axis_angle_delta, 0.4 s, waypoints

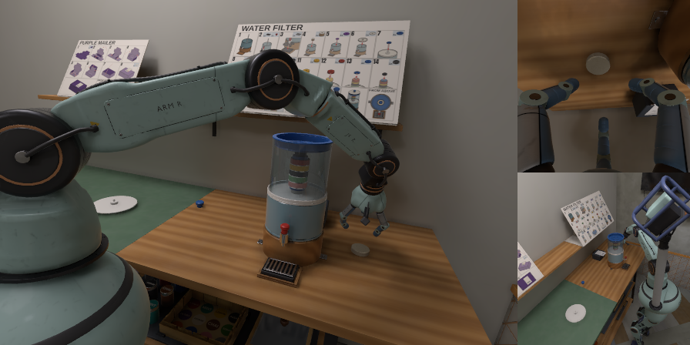R 552 -487 112, 45 2 -89, 47 84 26, 82, tips 0 -49 147, 42 25 147, -42 24 147. Base. Camera -274 -437 484, 90 32 -29, 35 -94 5

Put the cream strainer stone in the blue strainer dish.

position: 3.1 -1.1 -6.0; rotation: -0.55 -0.83 0.08 3.2; gripper: 8.2; thumb: 0.0 0.0 0.0; index: 0.0 0.0 0.0; middle: 0.0 0.0 0.0
base: 0.0 0.0 0.0
